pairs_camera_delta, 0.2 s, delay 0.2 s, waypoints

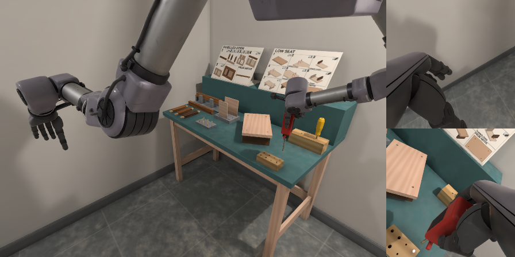R 444 -25 908, 2 87 49, 61 -40 68, 36, tips 15 21 124, 23 72 125, 5 72 125, -12 43 56, -28 40 51. L -461 41 677, 4 88 47, 70 31 -65, 96, tips 15 12 123, 26 -105 124, 5 -106 125, -16 -106 122, -40 -102 103. Base. Camera 669, -4 -88 -47

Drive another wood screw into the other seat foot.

R: position x=-11 y=+23 z=-4 rotation rx=+0.1 ry=-1.1 rz=+0.0 grip=-14 thumb thumb_x=+4 thumb_y=+32 thumb_z=-11 index index_x=-1 index_y=-17 index_z=-4 middle middle_x=+0 middle_y=-16 middle_z=-6 ring ring_x=+0 ring_y=-1 ring_z=+0 little little_x=+0 little_y=+0 little_z=+0 | L: position x=+1 y=+1 z=+1 rotation rx=+0.0 ry=+0.0 rz=+0.0 | base forward=+0 left=+0 turn_left=+0.0
